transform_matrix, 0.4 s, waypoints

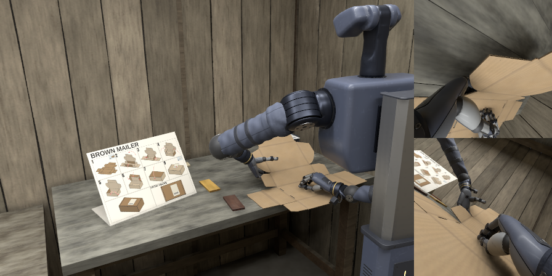R 454 -12 808, 70 43 -58, 48 32 82, 0, tips 14 52 120, 21 57 126, 4 54 126, -13 50 122, -28 49 110. L 553 90 881, -20 -97 -11, -31 -4 95, 87, tips 15 5 124, 21 -98 125, 4 -96 125, -13 -99 122, -28 -98 106. Base. Camera -893 744 1522, 93 -22 -30, -24 -97 -4
right matrix: -0.533 0.482 0.695 0.454 0.846 0.320 0.427 -0.012 -0.017 0.816 -0.578 0.808; gripper: 0.000; thumb: 0.014 0.052 0.120; index: 0.021 0.057 0.126; middle: 0.004 0.054 0.126; ring: -0.013 0.050 0.122; little: -0.028 0.049 0.110
left matrix: 0.929 -0.310 -0.202 0.553 -0.226 -0.044 -0.973 0.090 0.293 0.950 -0.111 0.881; gripper: 0.087; thumb: 0.015 0.005 0.124; index: 0.021 -0.098 0.125; middle: 0.004 -0.096 0.125; ring: -0.013 -0.099 0.122; little: -0.028 -0.098 0.106
base: 0.000 0.000 0.000

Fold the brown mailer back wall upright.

right matrix: -0.539 0.511 0.670 0.452 0.843 0.327 0.428 -0.011 -0.001 0.795 -0.607 0.790; gripper: 0.001; thumb: 0.015 0.048 0.122; index: 0.021 0.048 0.123; middle: 0.004 0.047 0.124; ring: -0.013 0.047 0.122; little: -0.028 0.049 0.109
left matrix: 0.779 -0.537 -0.322 0.541 -0.339 0.071 -0.938 0.091 0.527 0.840 -0.127 0.891; gripper: 0.096; thumb: 0.015 0.012 0.123; index: 0.021 -0.107 0.124; middle: 0.004 -0.106 0.125; ring: -0.011 -0.092 0.124; little: -0.028 -0.102 0.103
base: 0.000 0.000 0.001
